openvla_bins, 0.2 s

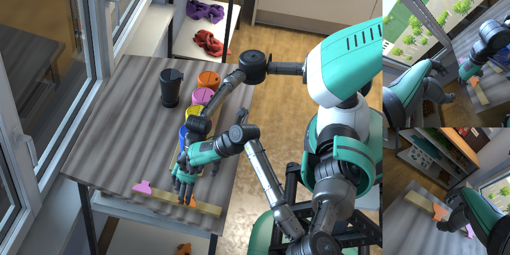R -7 203 1566, -7 73 68, -30 64 -71, 62, tips 15 9 124, 23 86 125, 6 86 125, -10 40 66, -21 39 59. L 24 119 1396, -5 69 72, 97 20 -12, 58, tips 15 -10 124, 24 -83 125, 6 -84 125, -10 -40 66, -21 -39 59. Base. Camera 1333, 5 -69 -72

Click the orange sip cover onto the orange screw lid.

127 131 130 128 128 128 166 128 128 128 128 128 128 128 128 128 128 128 128 128 128 128 128 128 128 128 128 128 156 128 128 128 128 128 128 128 128 128 128 128 128 128 128 128 128 128 128
